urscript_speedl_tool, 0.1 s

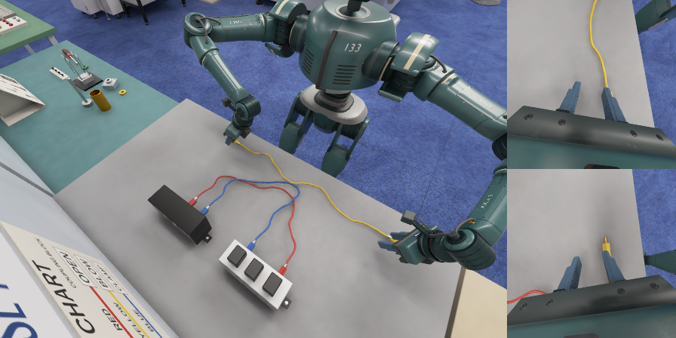R -104 668 604, -36 90 23, 55 0 84, 40. L 370 667 199, -21 91 36, 87 1 49, 40. Base. Camera 735, -2 83 56, 100 3 0

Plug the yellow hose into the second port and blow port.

speedl(in_tool([0.013, 0.063, 0.044, -0.12, 0.00, 0.26]), a=5) # right
rq_move(162) # right
speedl(in_tool([-0.062, 0.071, 0.003, 0.28, -0.01, -0.60]), a=5) # left
rq_move(162) # left
set_base([0.000, 0.000, 0.00])
